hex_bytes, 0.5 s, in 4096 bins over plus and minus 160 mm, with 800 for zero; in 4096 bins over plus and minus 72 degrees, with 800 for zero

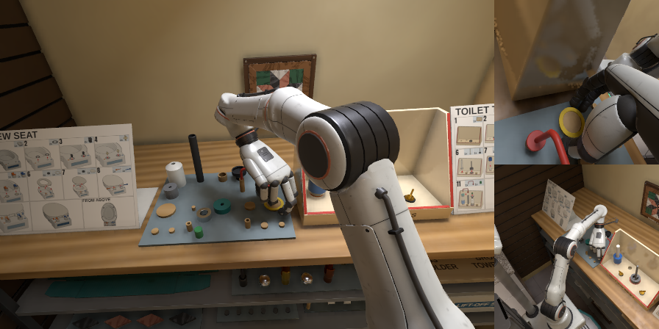R 53 502 568, 0 100 0, 68 0 -73, 62, tips 21 25 177, 34 108 178, 9 108 178, -14 57 94, -30 56 85. Base. Camera 531, -3 54 84, 100 5 0

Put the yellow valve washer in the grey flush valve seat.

800800800800800800B648028228017F67767FD8007C0801800800800800800800800800800
